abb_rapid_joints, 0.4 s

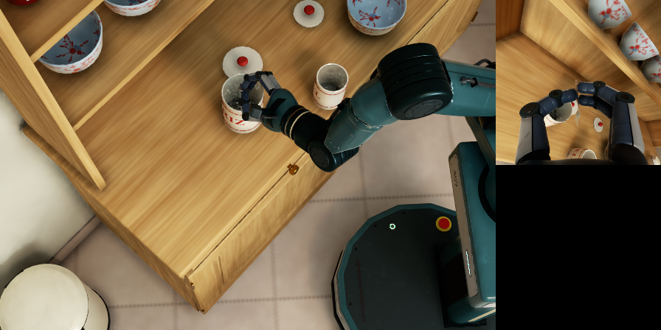R joints 74 -84 44 119 64 -63 32, 528 -240 1179, 64 -69 -33, -39 -66 64, 0, tips 0 -8 108, 10 5 109, -10 5 109. Torso joints 900. Camera 548 343 2408, -2 -33 -94, -100 5 0
MoveAbsJ [73.6,-84.0,44.5,119.0,63.7,-62.7,32.0], vmax, fine, tool0;
g_MoveTo 0.0;
Set_thumb [0.0,-8.4,108.2];
Set_index [9.7,5.3,109.4];
Set_middle [-9.7,5.5,109.0];
Set_torso [900.0];

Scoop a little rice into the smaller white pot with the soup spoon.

MoveAbsJ [75.3,-79.8,47.9,109.9,55.5,-53.1,43.6], vmax, fine, tool0;
Set_thumb [0.0,6.0,97.5];
Set_index [9.7,-8.9,98.9];
Set_middle [-9.7,-5.7,101.1];
